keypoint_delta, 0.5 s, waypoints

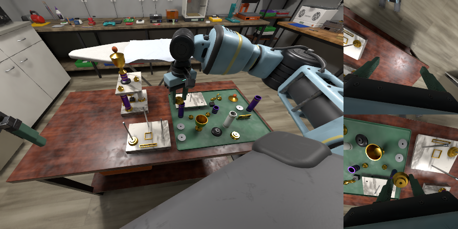R 31 328 370, 0 100 0, -87 0 -49, 43. L -386 261 111, 0 100 0, -90 0 -44, 110. Base. Head -26 49. Camera 507, 0 76 65, 100 0 0

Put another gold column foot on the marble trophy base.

R353440462498501495503501504 L500500500 B500500500
